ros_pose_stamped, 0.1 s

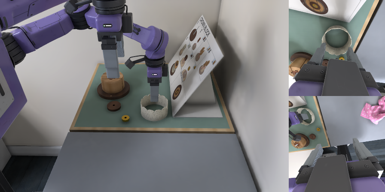R 489 16 343, 0 0 -100, 0 -100 0, 94. L 583 229 98, -1 0 -100, 1 -100 0, 66. Base. Camera 582 -494 614, -4 80 -59, 100 3 -3
right_pose: {position: {x: 0.4893, y: 0.0160, z: 0.3428}, orientation: {x: -1.000, y: 0.001, z: 0.000, w: 0.001}}
right_gripper: {position: 0.0940}
left_pose: {position: {x: 0.5826, y: 0.2288, z: 0.0985}, orientation: {x: -1.000, y: -0.004, z: 0.004, w: 0.001}}
left_gripper: {position: 0.0659}
base: {forward: 0.0000, left: 0.0000, turn_left: 0.000}

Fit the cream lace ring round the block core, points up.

right_pose: {position: {x: 0.4889, y: 0.0164, z: 0.3429}, orientation: {x: -1.000, y: 0.001, z: 0.000, w: 0.001}}
left_pose: {position: {x: 0.5836, y: 0.2291, z: 0.0866}, orientation: {x: -1.000, y: -0.004, z: 0.000, w: 0.001}}
base: {forward: 0.0001, left: 0.0000, turn_left: 0.000}
